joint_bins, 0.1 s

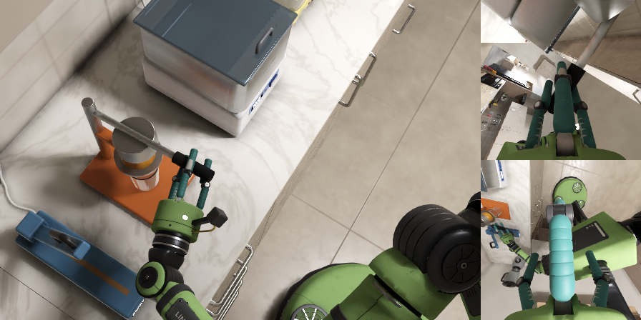R joints 158 7 -101 76 -24 105 -109, 287 20 661, 0 0 -100, 0 -100 0, 102. L joints 128 131 -146 88 -5 56 -142, 359 482 264, 90 -44 4, 40 84 36, 35. Torso joints 916. Camera -33 549 1184, 38 -15 -91, -22 -97 7

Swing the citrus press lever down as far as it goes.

128 128 128 127 128 128 128 255 139 135 129 121 115 135 128 0 128
